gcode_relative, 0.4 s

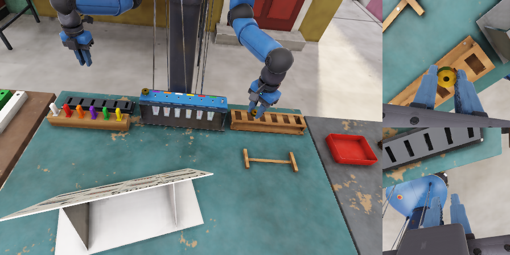R 369 -342 161, 0 1 -100, -3 -100 -1, 16. L 493 346 127, -1 0 -100, -74 -67 0, 28. Base. Camera 1058 114 692, -62 0 -78, -10 99 8

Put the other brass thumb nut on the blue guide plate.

T1 G91 G1 X-0.1 Y-0.3 Z-0.1
T2 G91 G1 X0.0 Y0.0 Z0.0 A0.0 B0.0 C0.0 S18.1
M100 (base) -4.2 -46.8 3.9
